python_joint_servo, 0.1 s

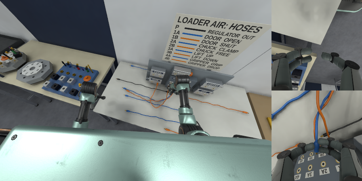R joints 12 6 89 -2 -91 -53, 527 -303 90, 18 -13 -97, 62 79 1, 7, tips 0 -13 129, 12 10 131, -12 12 131. L joints -7 11 117 -4 -110 2, 371 339 126, -1 26 -97, -100 -3 0, 22, tips 0 20 129, 12 -19 130, -12 -19 131. Torso joints 862. Base. Camera 120 4 787, 50 3 -87, 6 -100 0
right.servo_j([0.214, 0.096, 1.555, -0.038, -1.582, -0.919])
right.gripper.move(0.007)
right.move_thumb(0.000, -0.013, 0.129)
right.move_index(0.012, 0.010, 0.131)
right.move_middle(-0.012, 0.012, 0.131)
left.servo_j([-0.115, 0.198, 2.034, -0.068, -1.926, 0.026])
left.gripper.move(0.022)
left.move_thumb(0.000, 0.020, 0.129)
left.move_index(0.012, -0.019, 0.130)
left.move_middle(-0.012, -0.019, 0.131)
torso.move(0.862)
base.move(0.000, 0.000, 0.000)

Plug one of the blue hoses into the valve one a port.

right.servo_j([0.229, 0.079, 1.553, 0.000, -1.566, -1.193])
right.gripper.move(0.000)
right.move_thumb(0.000, 0.006, 0.115)
right.move_index(0.012, -0.005, 0.121)
right.move_middle(-0.012, -0.005, 0.121)
left.move_thumb(0.000, 0.021, 0.129)
left.move_index(0.012, -0.020, 0.131)
